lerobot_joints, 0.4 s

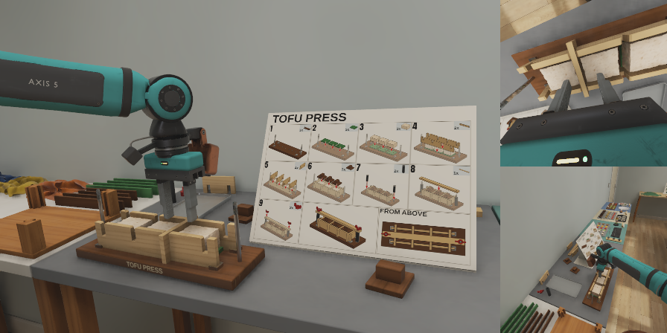R joints 23 -5 106 0 78 -33, 563 -214 947, 0 -1 -100, -17 99 -1, 49. Base. Camera 126 -773 1185, 75 63 -22, 63 -77 -7
{"j1.pos": 22.9, "j2.pos": -4.7, "j3.pos": 106.1, "j4.pos": -0.3, "j5.pos": 78.3, "j6.pos": -32.5, "grip.pos": 44, "forward.pos": 0.0, "left.pos": 0.0, "turn_left.pos": 0.0}

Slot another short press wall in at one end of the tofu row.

{"j1.pos": 16.4, "j2.pos": 0.4, "j3.pos": 99.4, "j4.pos": 2.7, "j5.pos": 80.4, "j6.pos": -10.0, "grip.pos": 44, "forward.pos": 0.0, "left.pos": -0.1, "turn_left.pos": 0.0}
